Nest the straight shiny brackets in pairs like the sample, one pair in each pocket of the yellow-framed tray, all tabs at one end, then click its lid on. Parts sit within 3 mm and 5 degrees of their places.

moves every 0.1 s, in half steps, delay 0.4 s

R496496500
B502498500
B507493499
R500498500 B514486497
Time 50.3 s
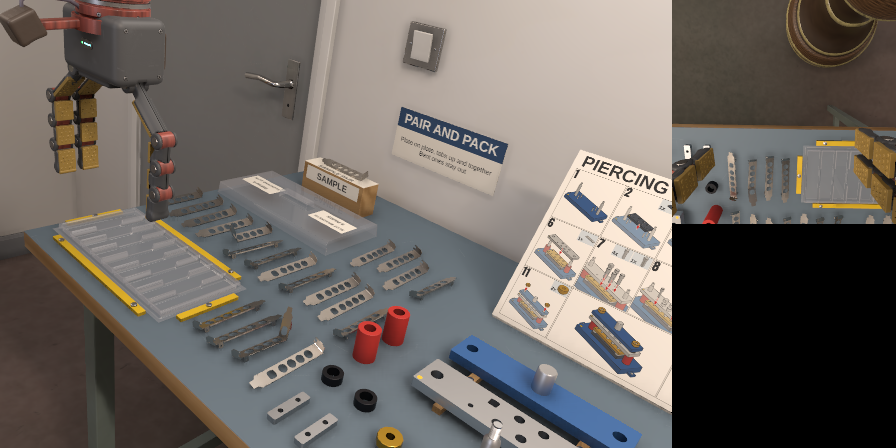C524 R454558388500600500422500563132e377420372

B521479495
B527472494
B532467494
B536463493
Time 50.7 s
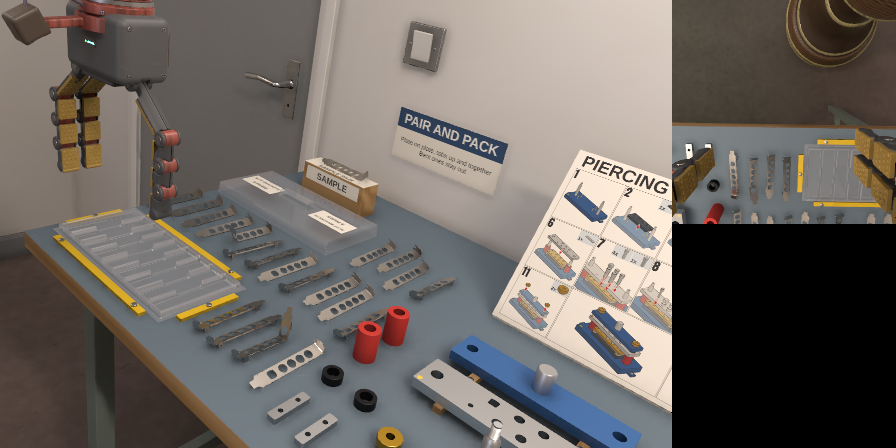C524 R456558388500600500422500563132e379420373

B539460492
B541458492
B541458492
B540459492
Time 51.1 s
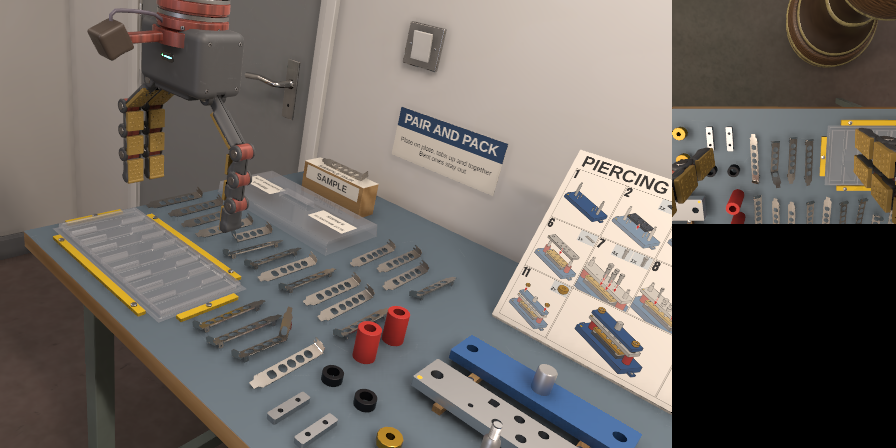C524 R472558388500600500423500564132e395420374

B538461492
B535465493
B530469494
B525475495
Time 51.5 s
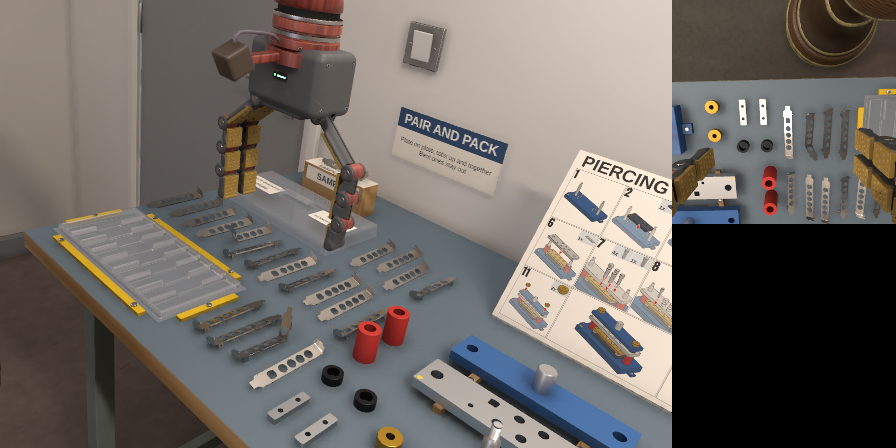C524 R501559386500600500425500566132e420420374

B519481496
B512488498
hold
hold
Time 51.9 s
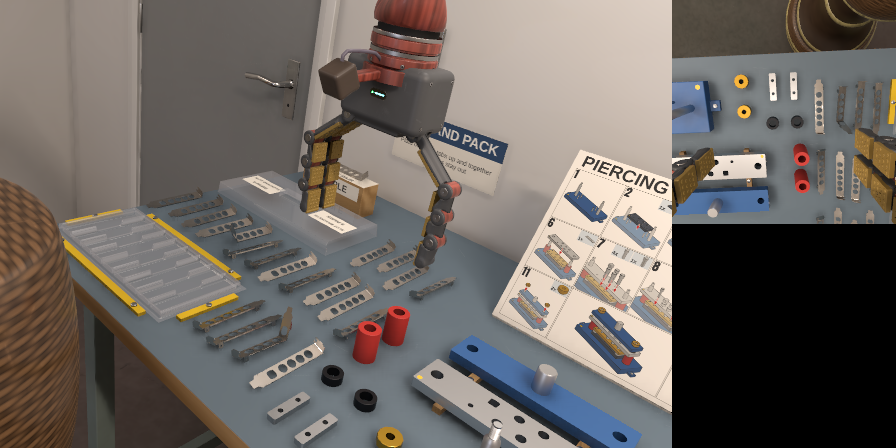C524 R522559385500600500427499568132e441420374

hold
R490486514500506500500
R482478532500512500500
R463472558500522500500
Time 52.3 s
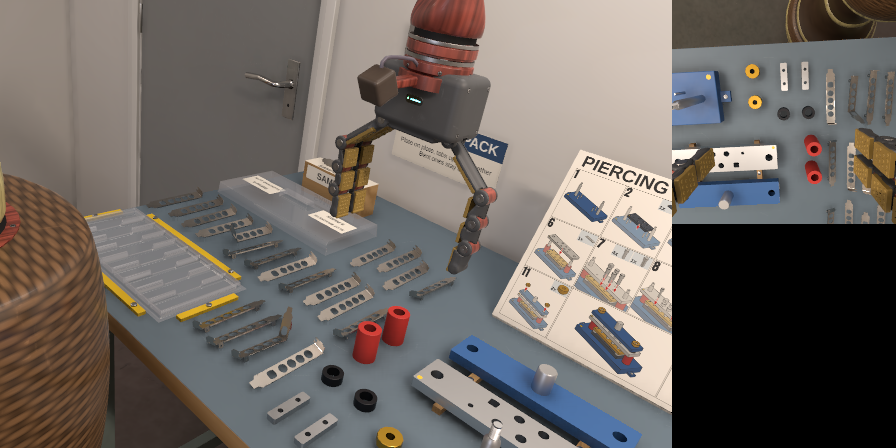C524 R528559384500600500427499568132e449420374

R441472579500532500500
R431478593500536500500
R427490597502538500500
R429498599502540500500
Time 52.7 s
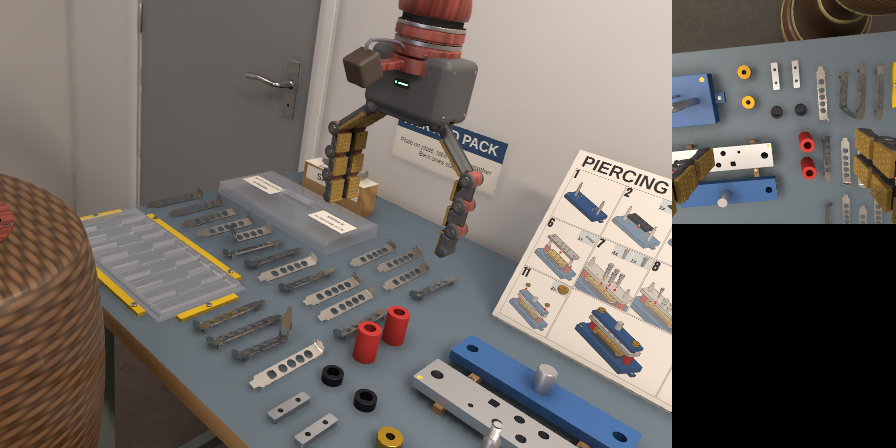C524 R524555389500600500432500573132e446419375

R431498599502540500500
R429498597502538502500
R429498597504538502500
R429498597504538500500
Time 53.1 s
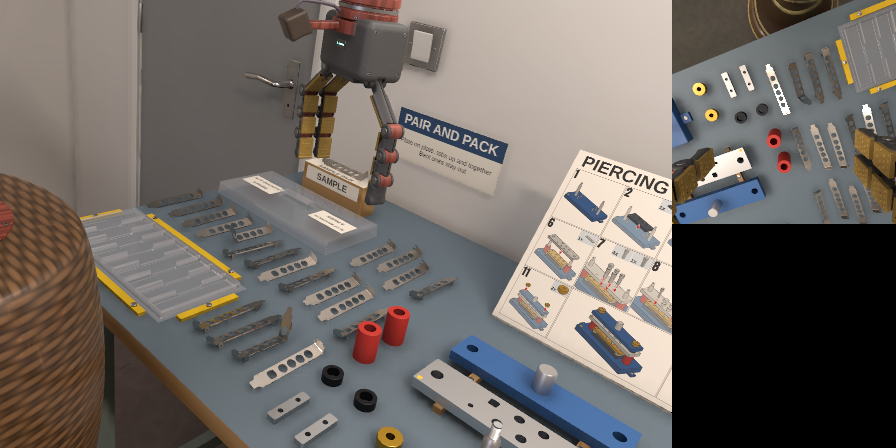C524 R510552409501600500454501589132e436416379

R429498597502538500500
R429496599502540502500
R431498599504540502500
R431498599504538502500
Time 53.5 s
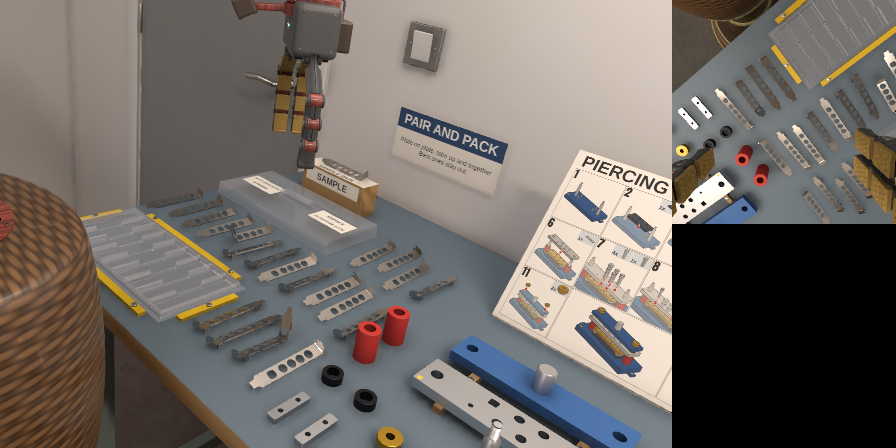C524 R495553431501600499482501598132e431415384

R431498597504538502500
R431496597504540502500
R431498597504540502500
R431498597504538502500
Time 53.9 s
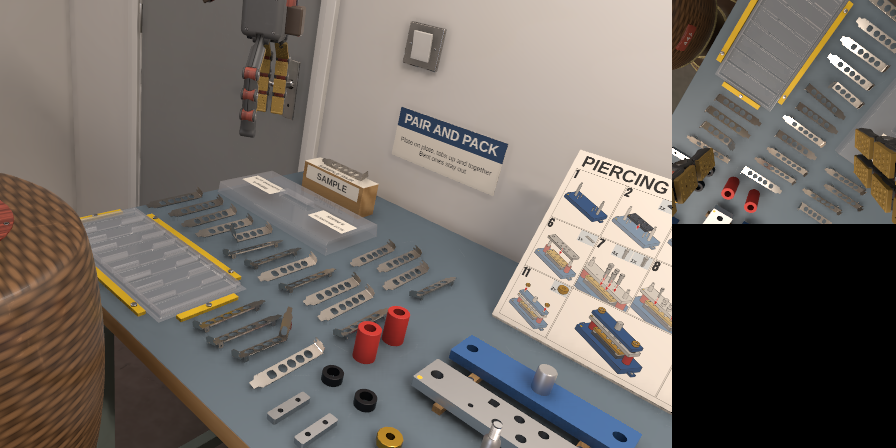C524 R480553453501600499512501599132e428416390

R431498597504538502500
R433496595502538502500
R439496587502536502500
R455498564504526500500
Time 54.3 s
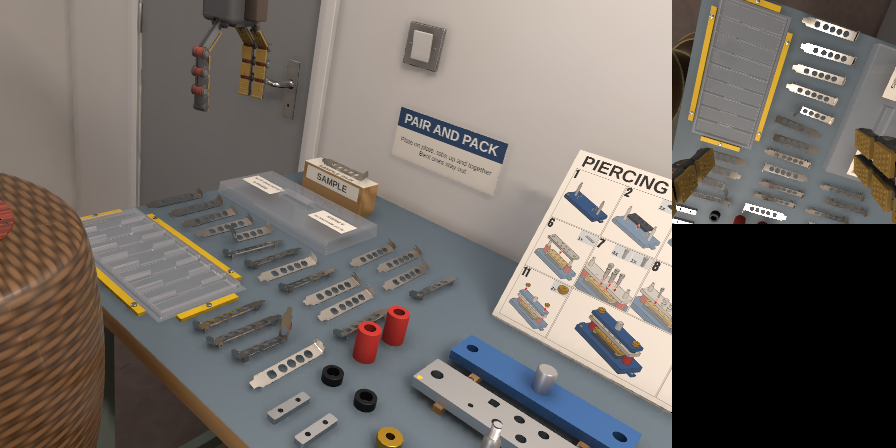C524 R465553474501600499541501591132e427418400

R470498538504516500500
R486496516502508502500
hold
hold
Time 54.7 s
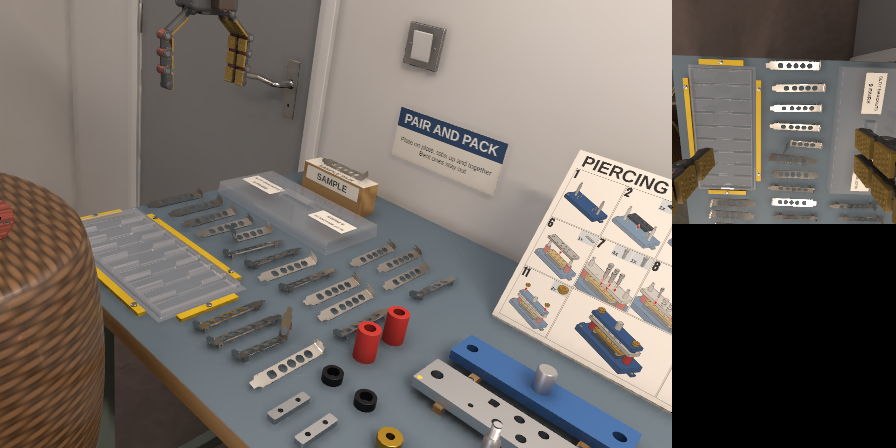C524 R452553494501600499564501577132e425422412

hold
hold
R500496498
R502494496
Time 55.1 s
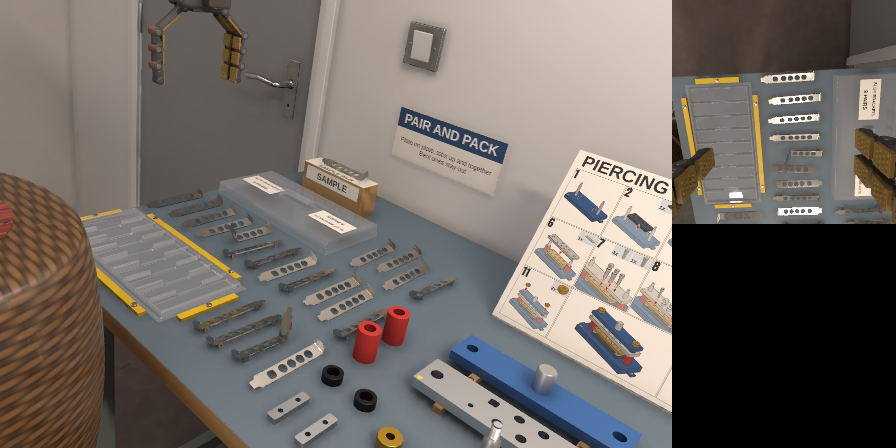C524 R449553498500600499568500574132e424423416

R504492496
hold
R500496496
hold
hold
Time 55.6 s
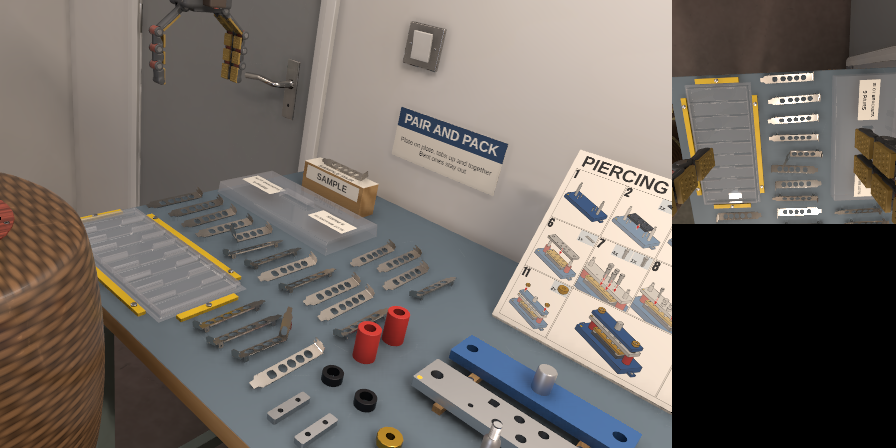C524 R449553498500600499568500574132e424423415

R500498496
R500508496e502514508
R500526496e502530508
R500542496e504544512
R500544498e504544512
R500538498e502540510
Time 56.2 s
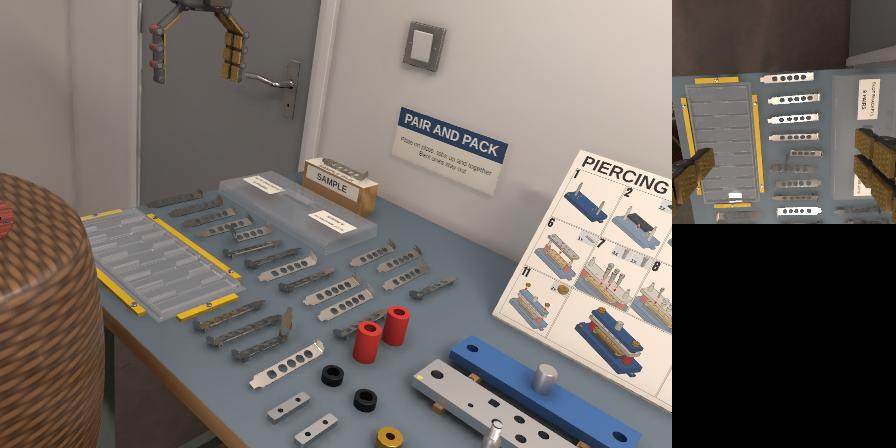C524 R449552498500600500568500574132e424423415

R500532496e502538506
R500530496e502538504
R502524496e502538502
Re500528500
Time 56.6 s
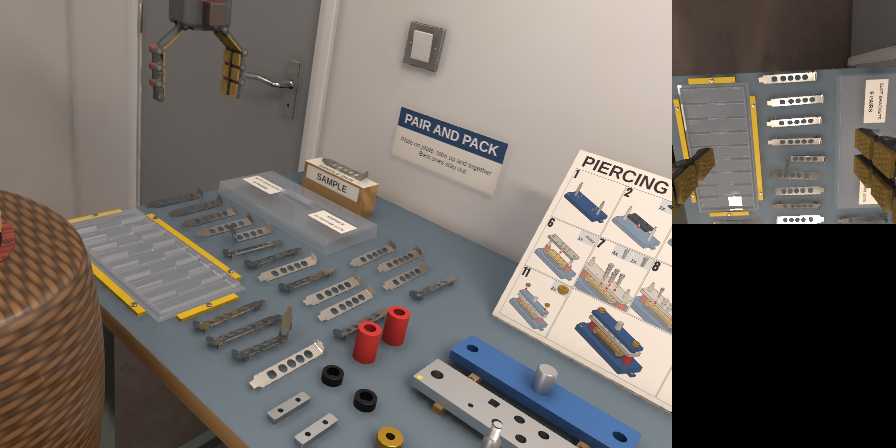C524 R449560498500600499568500574132e425430416

R500498498
hold
hold
hold
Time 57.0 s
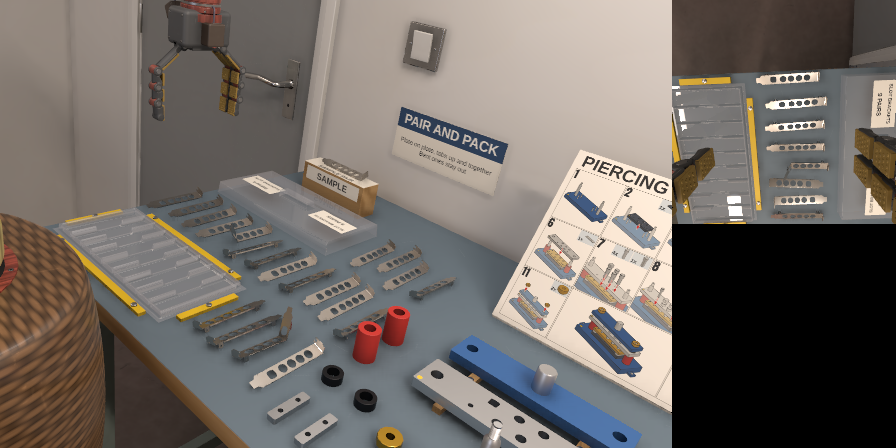C524 R450568498500600500568500574132e425438416

R500510506502500500460
R500522516502500500460
R498542532500498500460
R496560550
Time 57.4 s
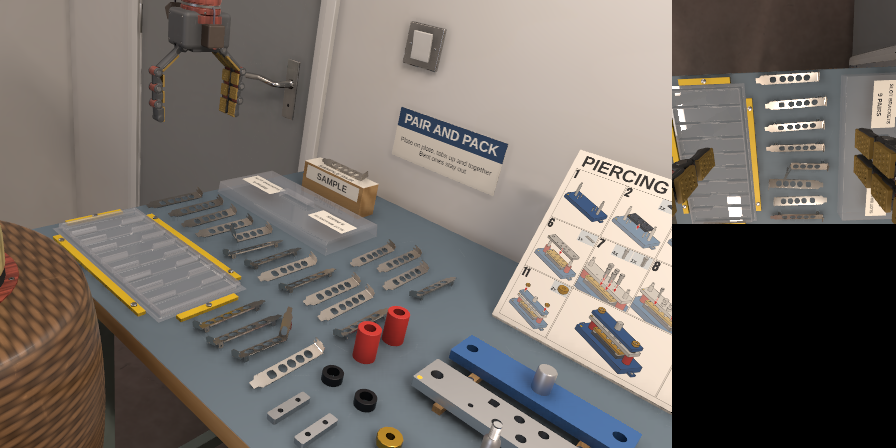C524 R450568498500600500568500574132e424439415

R497572558
R497572560
R497570556504498500460
R496564550504498500460
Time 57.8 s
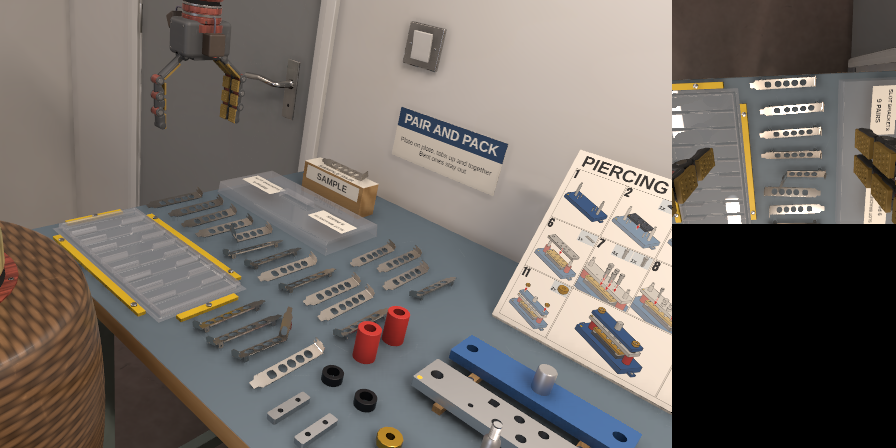C524 R450573502500600500567500574132e426442421

R496546538504498500460
R498526524502500500460
R500510510502500500460
R500500500502500500460
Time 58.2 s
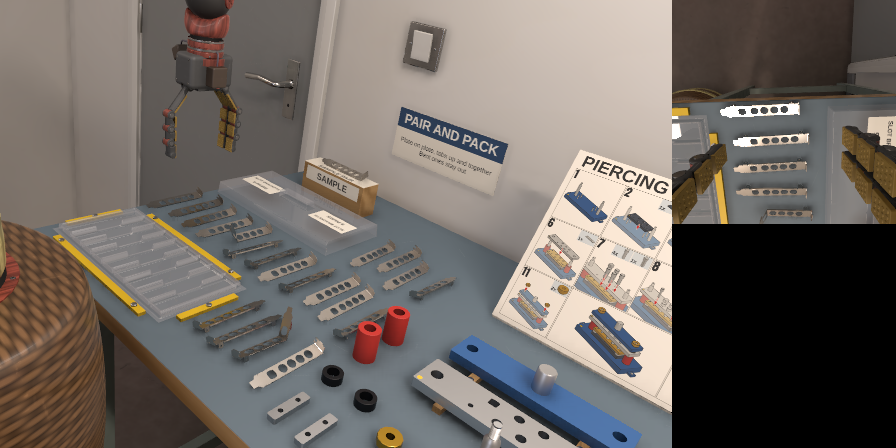C524 R449588514500600499567501574114e428454437

R500496496502500500460
R500496498502500500460
R500496498502500500460
R500496498500500500460
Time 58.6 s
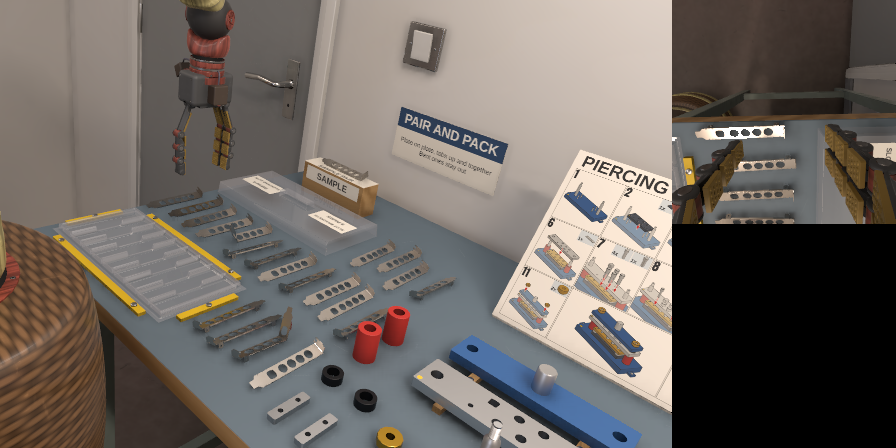C524 R449598522500600499566501575081e429460444

R500496496500500500467
hold
hold
hold
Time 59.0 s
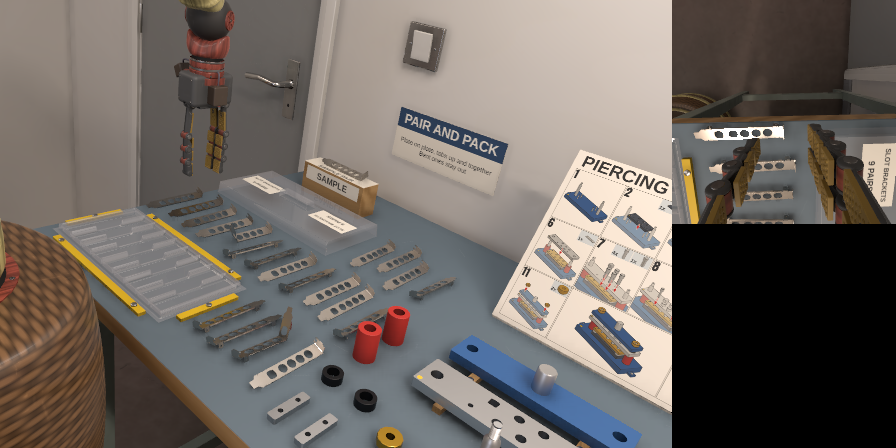C524 R449598522500600500566500575045e429460443

hold
hold
R500514496
R500532496
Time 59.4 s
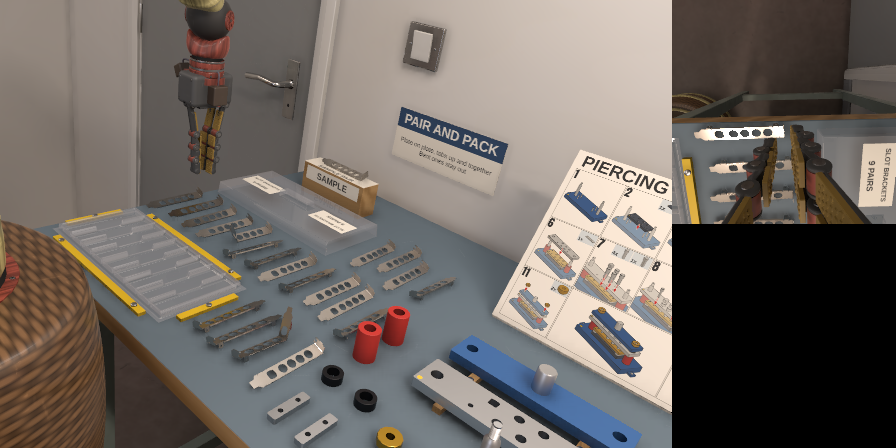C524 R449598522500600500566500575012e429460443

R500544496
R500540498
R500530494
R500514496
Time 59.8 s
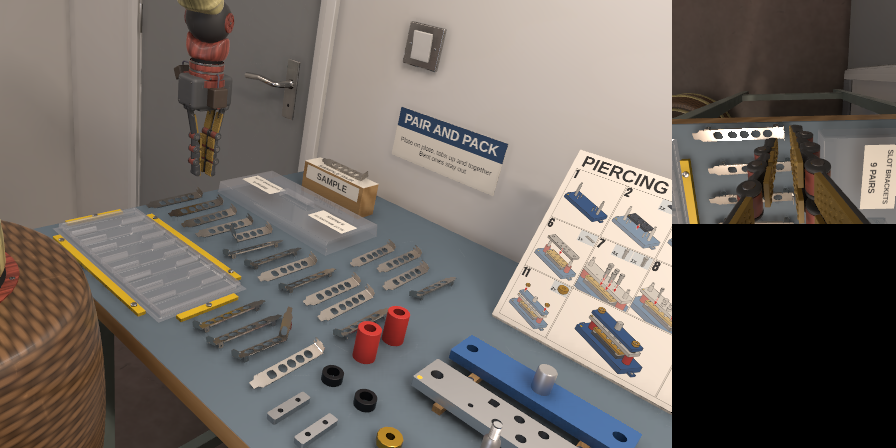C524 R449600521500600500566500575012e429460444

R500504496
hold
hold
R500496498500500500487
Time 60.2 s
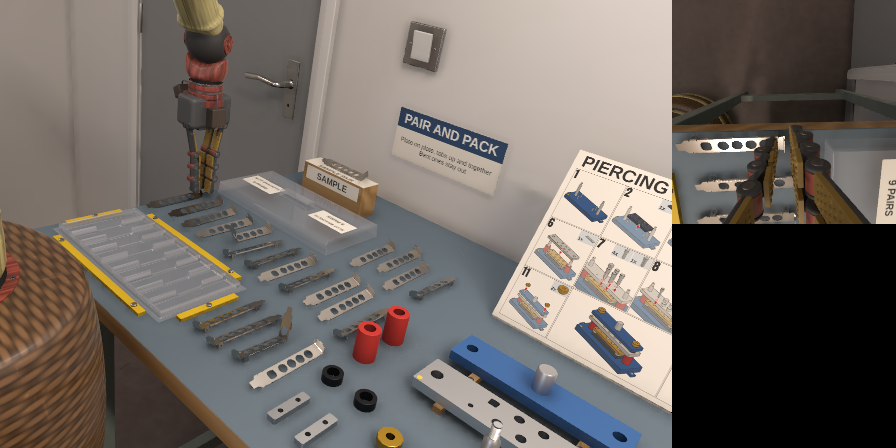C524 R449608522500600500566500575012e430465447

hold
hold
hold
hold
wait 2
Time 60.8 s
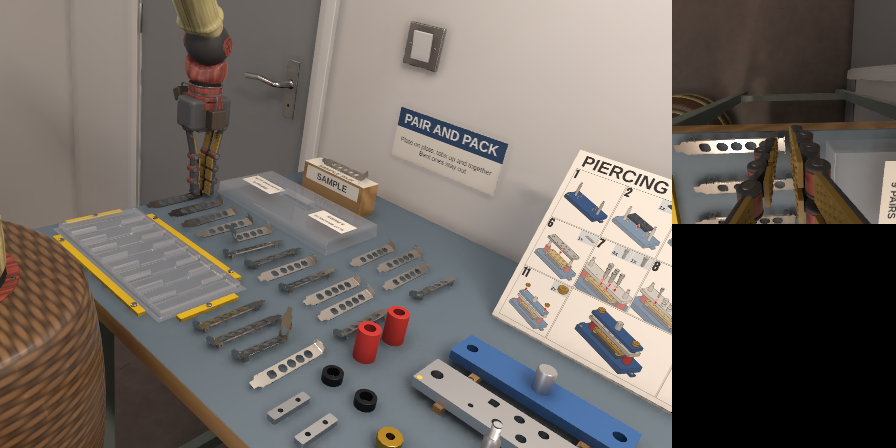C524 R449609521500600500566500575012e430466448

hold
hold
hold
hold
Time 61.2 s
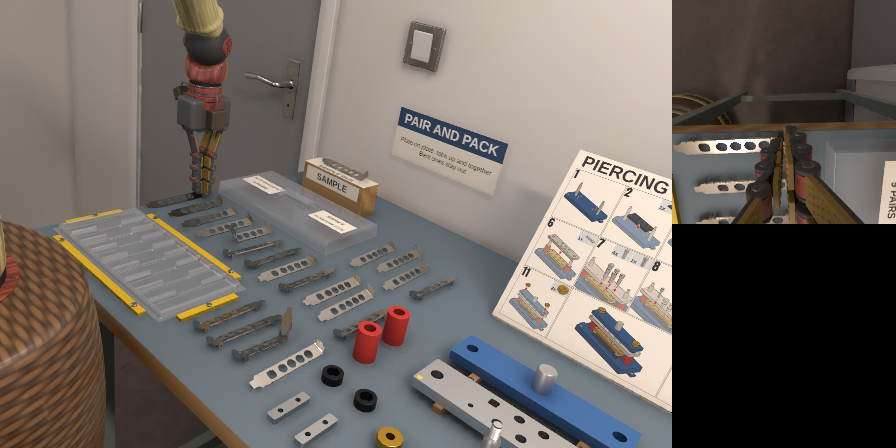C524 R449609521500600500566500575001e430466448

hold
R500482498
R500464496
R496442488
R488432474
R472444450
R457468426
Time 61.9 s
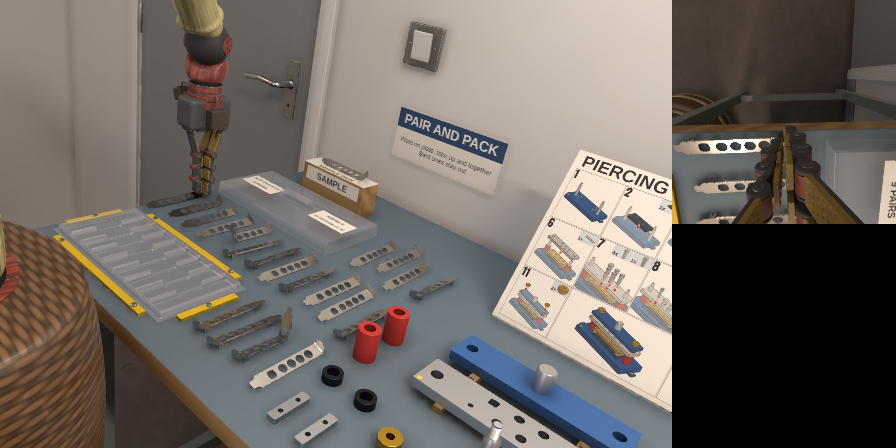C524 R449608521500600500566500575000e430465447

R449486410498502500500
R445496404
R445512402
R451522410
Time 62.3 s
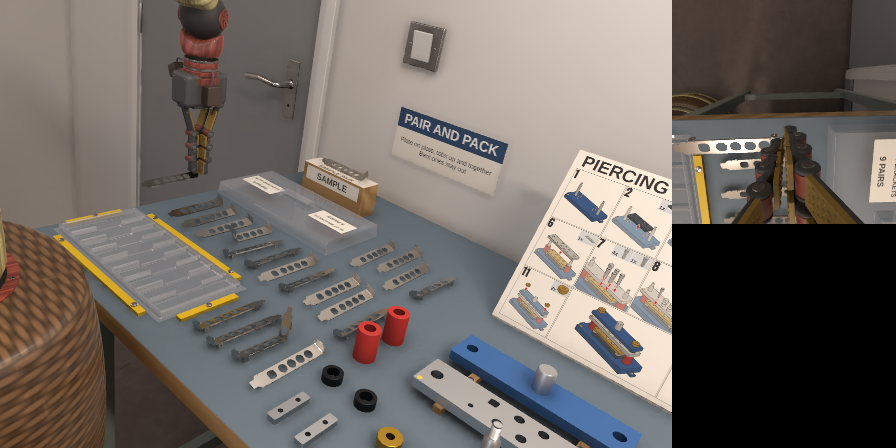C524 R446596516500600501566499575000e427456439

R463528432500502502500
R478526456
R490514480
R496502492
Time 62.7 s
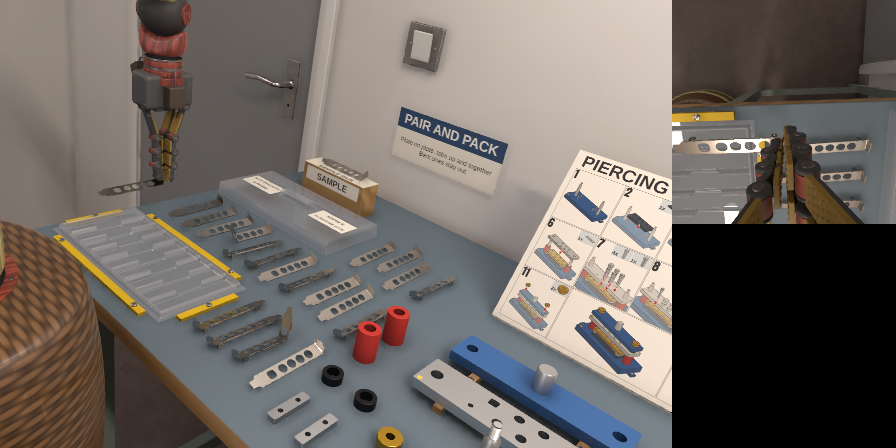C524 R434596497501600501567499575000e421448427

hold
hold
R500506498502500498500
R500518498504500498500
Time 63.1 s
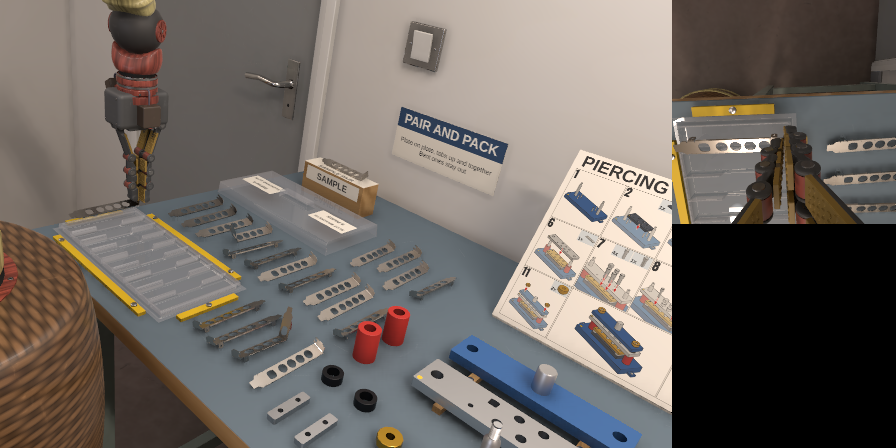C524 R428602486500600501567500574000e419448425

R498522498506500498500
R500518498
R500512496
R500506496500500500510
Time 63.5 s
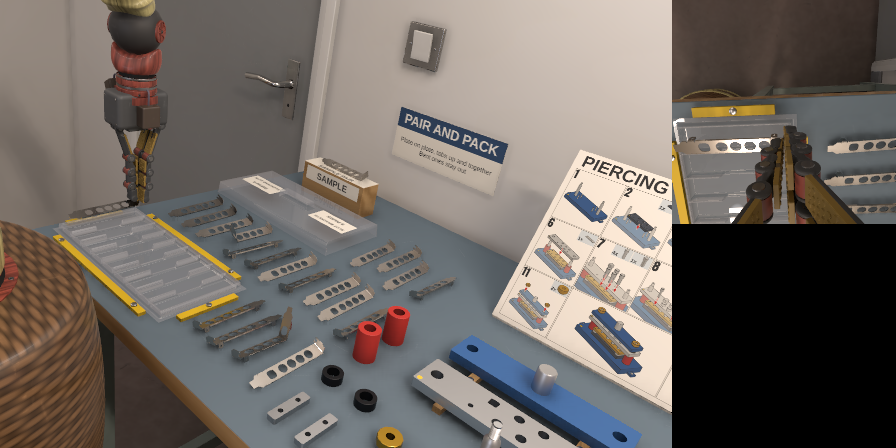C524 R428602487500600501567499574000e419448425

R500500498500500498507
hold
hold
hold
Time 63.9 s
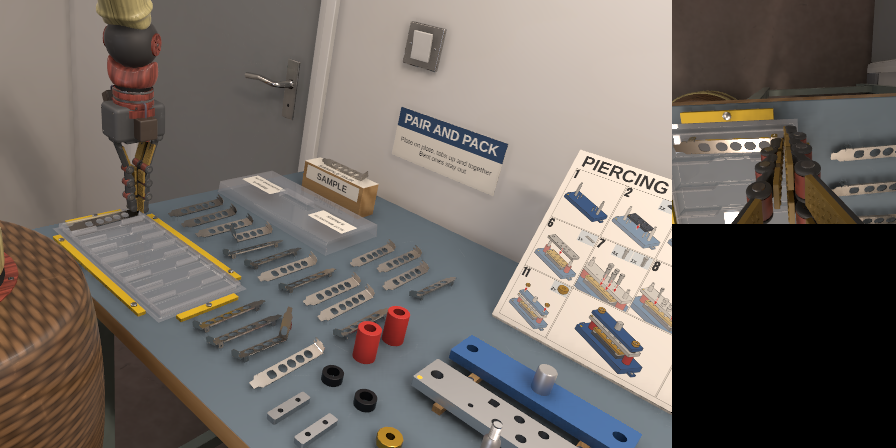C524 R428607487501600503567497574000e419450427

hold
hold
hold
R500482496
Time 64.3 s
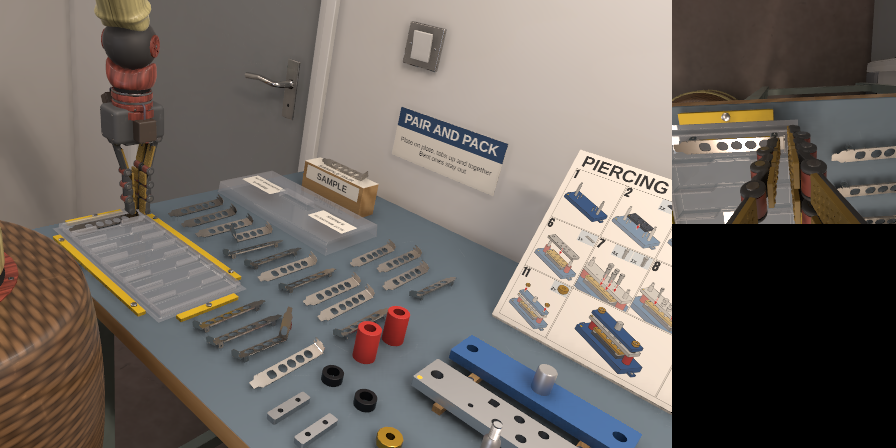C524 R428608487502600503567496574012e418450428

R504468500
R514452510
R530448524500498502500
R552462546498498502500
R571484563
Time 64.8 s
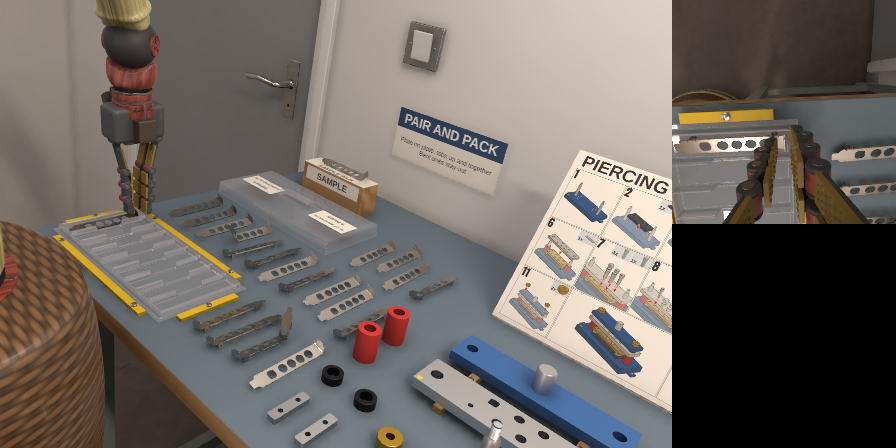C524 R428606487502600503567496574013e418450427

R579496573498498500500
R581496573498496500500
R579496567498496500500
R573496561
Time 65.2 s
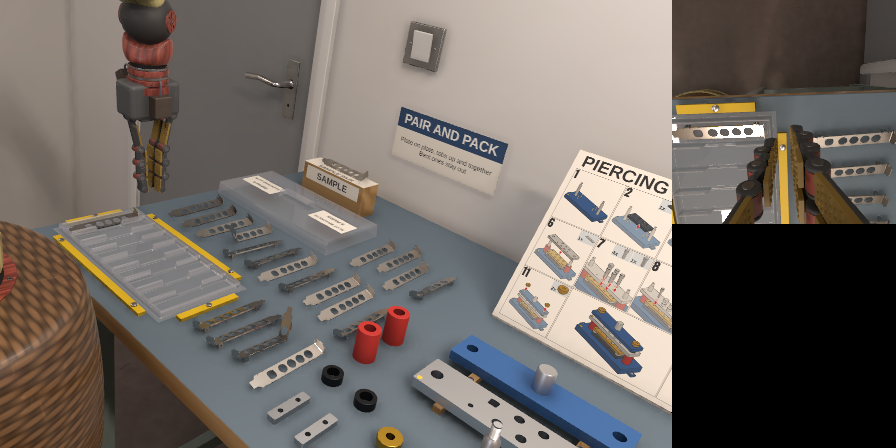C524 R434597492501600503567497574013e421447425

R554496548500500500500
R534496530
R514496512
R504496500
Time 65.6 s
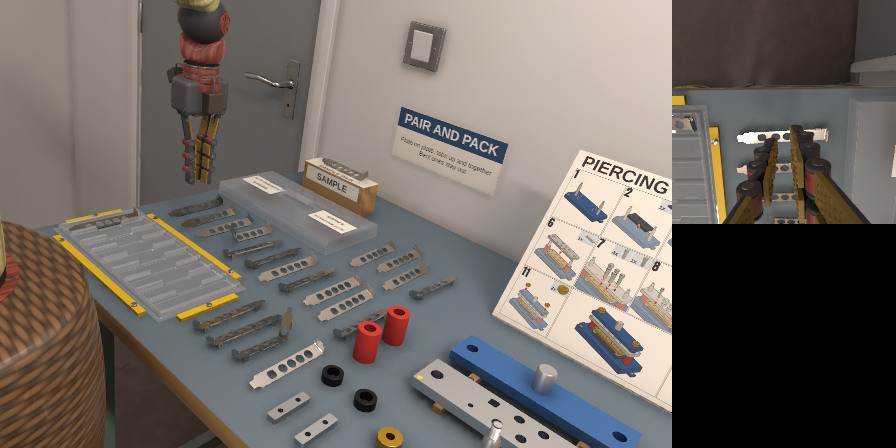C524 R452597508500600500565500576013e430454435

hold
hold
hold
hold
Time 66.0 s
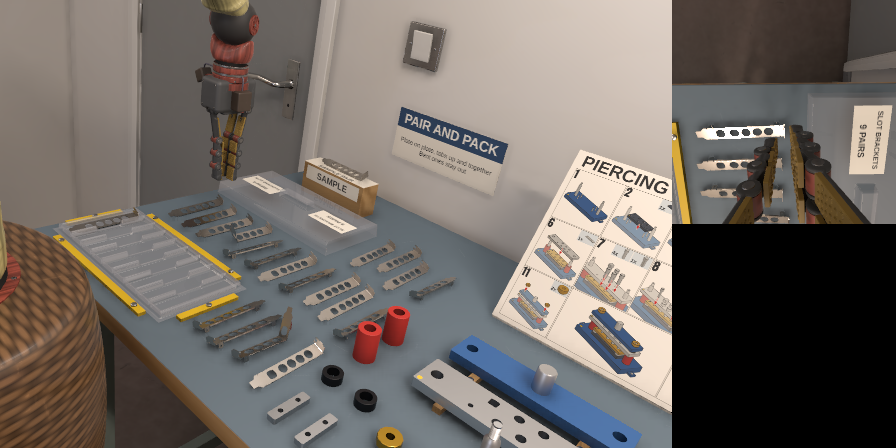C524 R460597516500600500565501576013e435459440

hold
hold
hold
R498516498500498500500
R498534498
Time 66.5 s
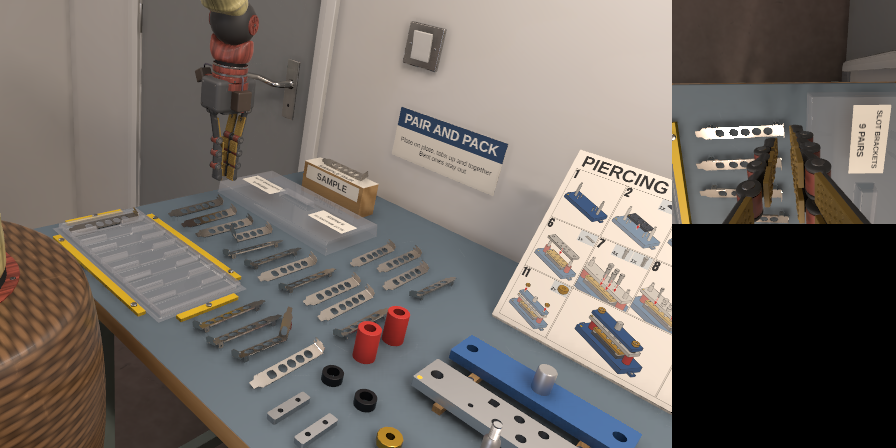C524 R460597516500600500565500576013e435459440

R500544498
R502540500
R500528498
R500516496
hold
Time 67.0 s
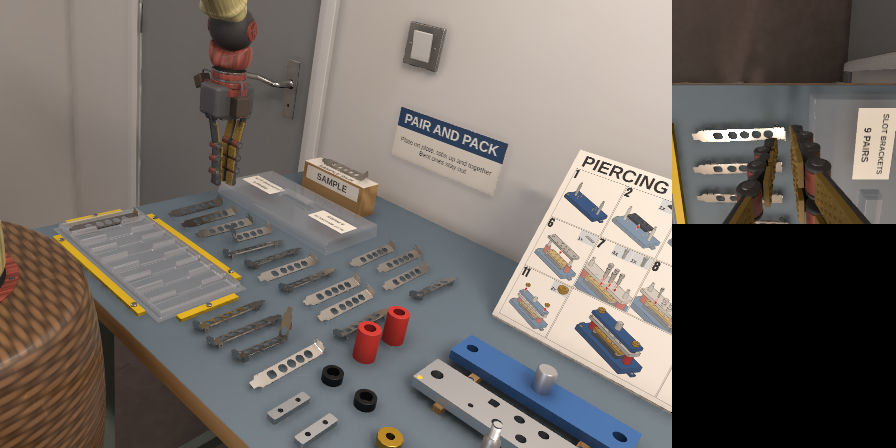C524 R460601516500600500564500577013e435461442

hold
R500496498
R500498498500500500487
hold
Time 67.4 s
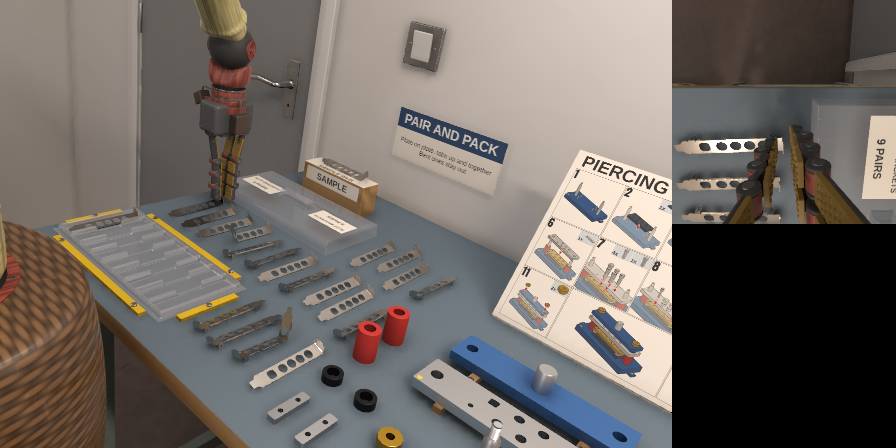C524 R460608517500600500564500577013e436465445

hold
hold
hold
hold
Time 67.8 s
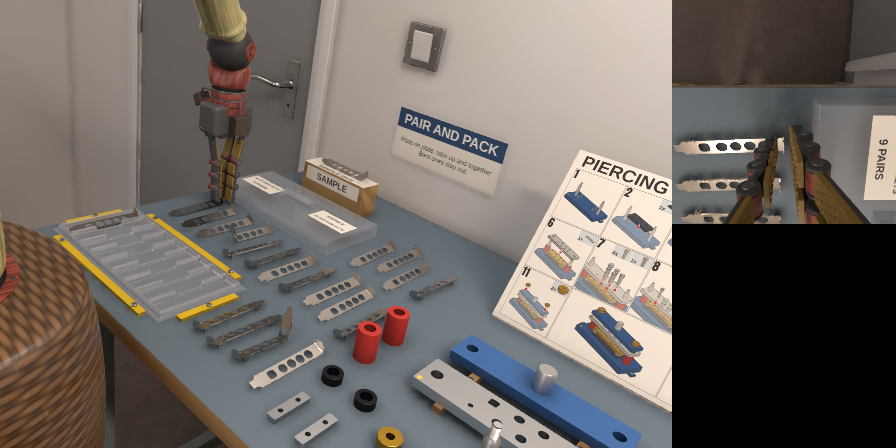C524 R460609516500600500564500577013e436465445

hold
hold
hold
hold
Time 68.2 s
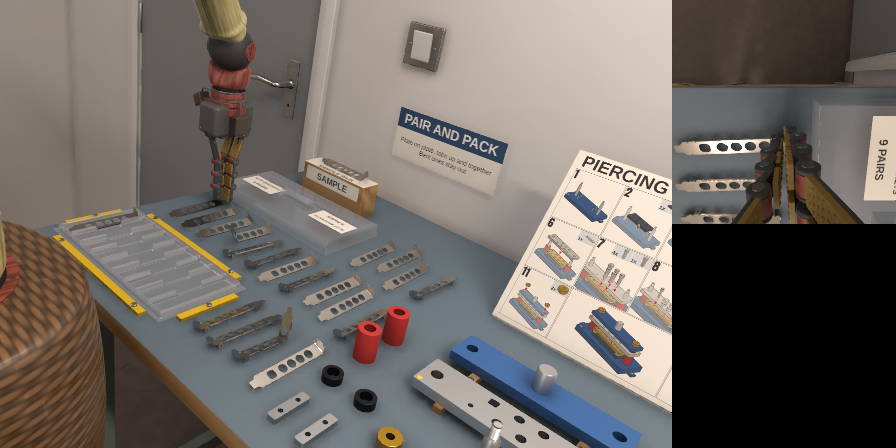C524 R460609516500600500564500577001e436465445

R500482496
R498464494
R492442488
R482434478
R460444458500502500500
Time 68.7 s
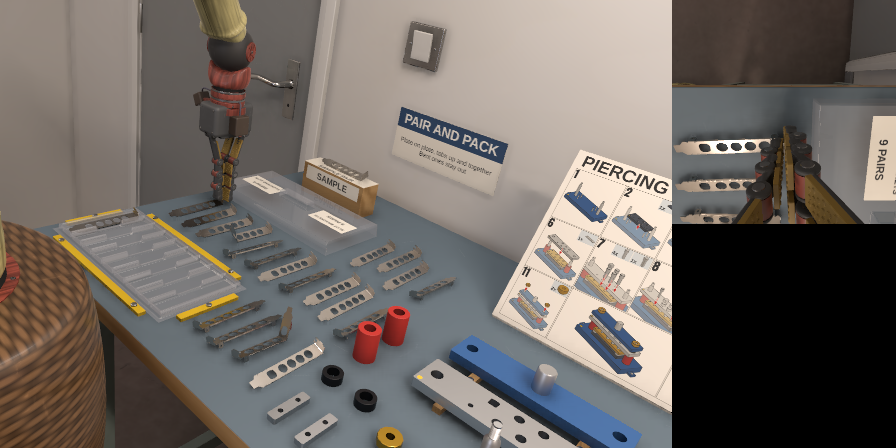C524 R460609516500600500564500577000e436465445

R437466435
R421484417500502500500
R417496411500504502500
R419510413498504502500
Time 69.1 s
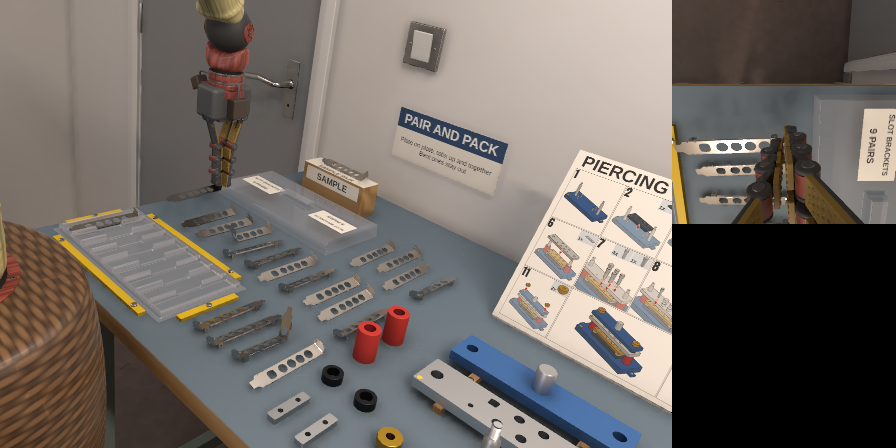C524 R458599514500600500564500576000e434458439

R425522421
R443528441498502502500
R466524460
R484514480
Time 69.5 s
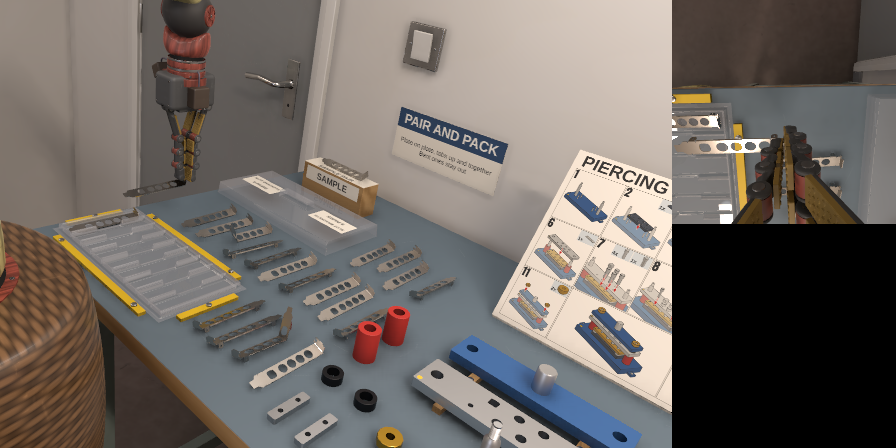C524 R442595498501600501566499575000e425449427

hold
hold
hold
R494506502504500498500
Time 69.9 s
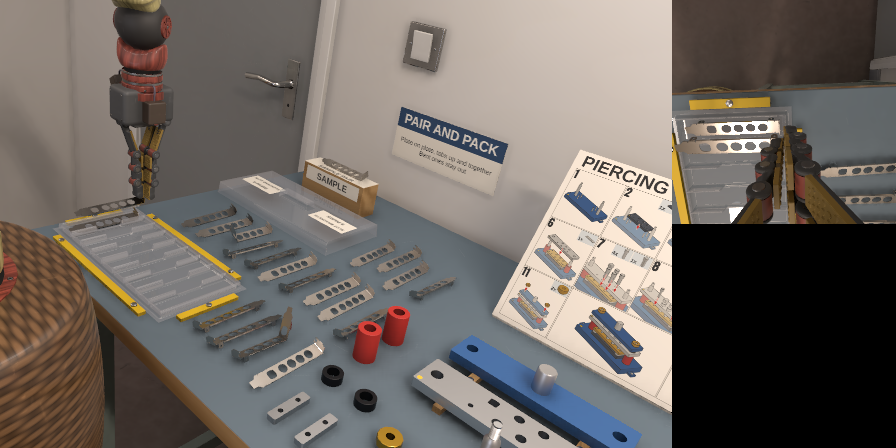C524 R430600486500600500567500574000e419447423

R488514506506500496500
R486518504506498496500
R490516502506498498500
R496510498
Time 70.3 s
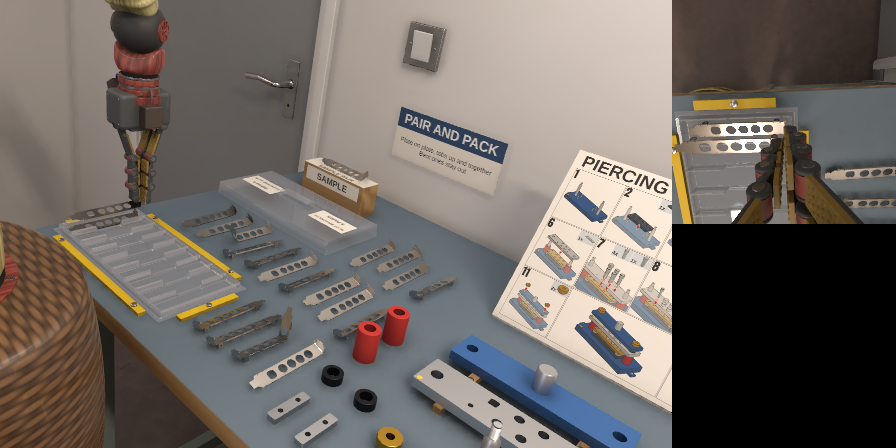C524 R429601485500600500567500574000e419447424

R500504498502500500510
R502500498500500500507
hold
R500496498
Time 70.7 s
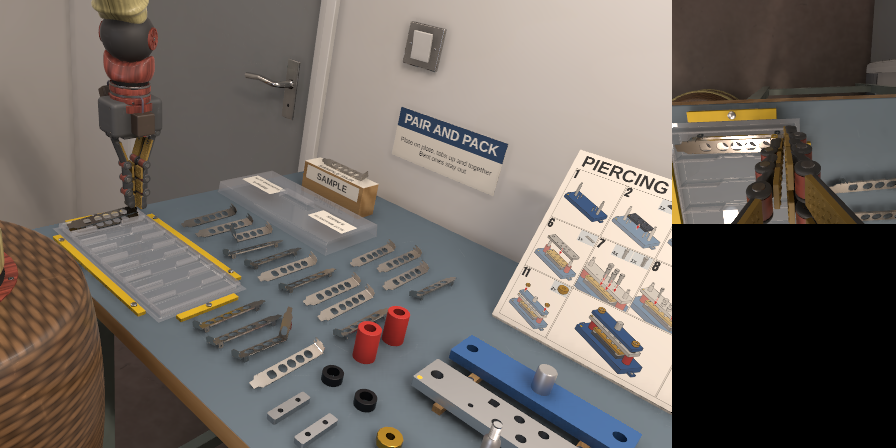C524 R427605486502600503567496574000e418449426

hold
hold
hold
hold
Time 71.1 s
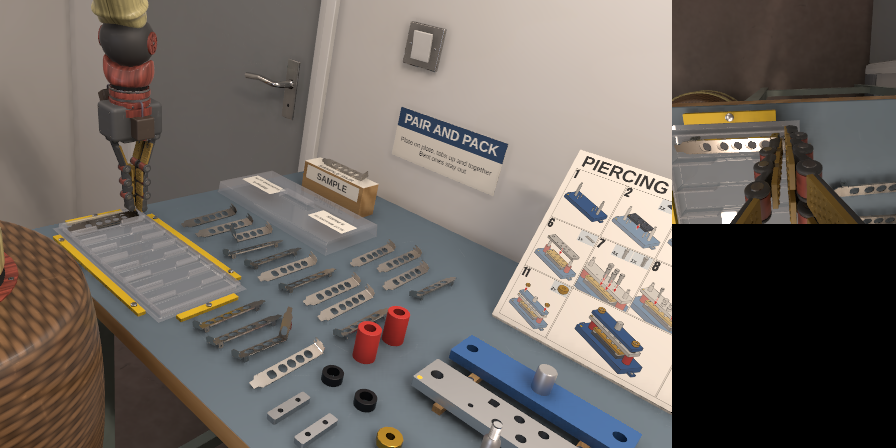C524 R427606487502600504567495574006e418450426

R500484498
R504468500
R518456506
R538454516
R566468531498500502500
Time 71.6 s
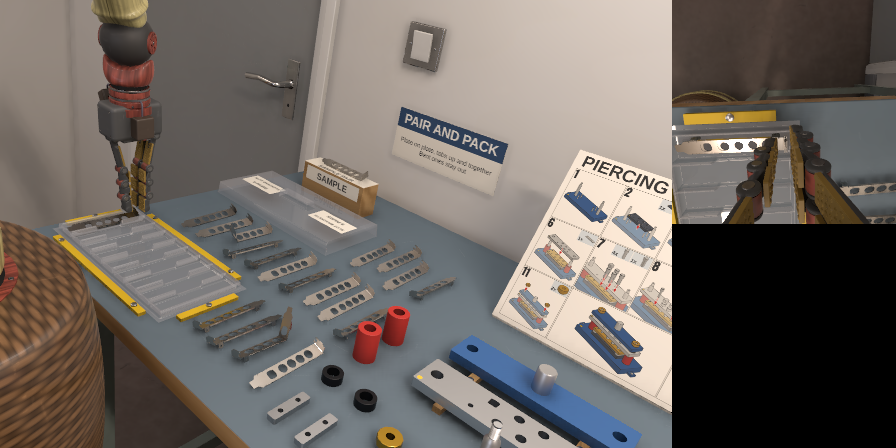C524 R427606486502600504567495574013e418450426

R590486545496498502500
R602498551
R604498551498498500500
R602496547498498500500
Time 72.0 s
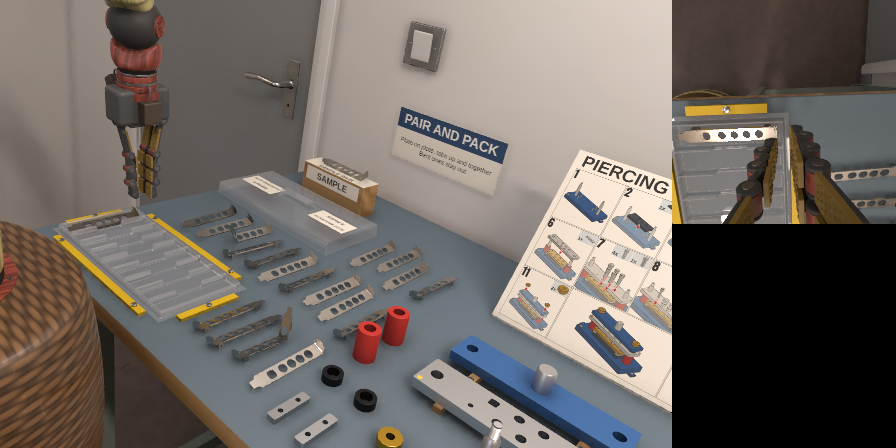C524 R431599488502600504567495574013e419446422

R594496543498498500500
R570496533
R544496522
R520494508500500498500
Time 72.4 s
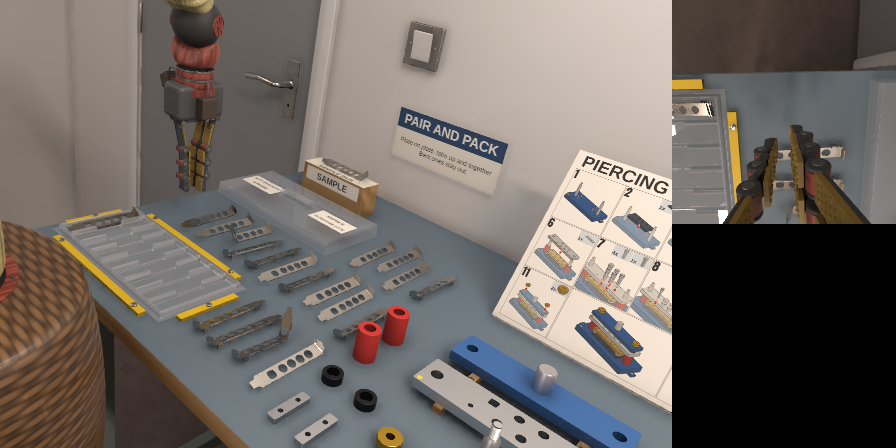C524 R452597499500600502566499575013e430451429

hold
hold
hold
R500518498
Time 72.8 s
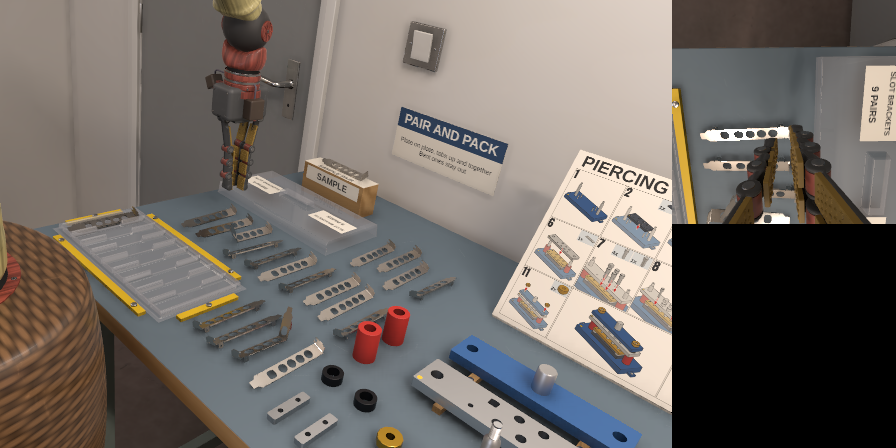C524 R467597507499600500565500576013e438456435

R498536500
R498544498
R500538498
R500528496
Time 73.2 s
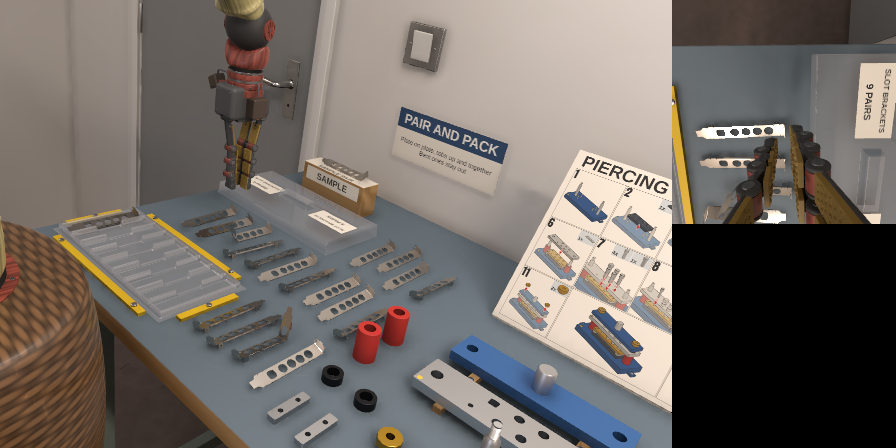C524 R468597507500600500565500576013e438457435

R500516498502498500500
R500504498
hold
hold
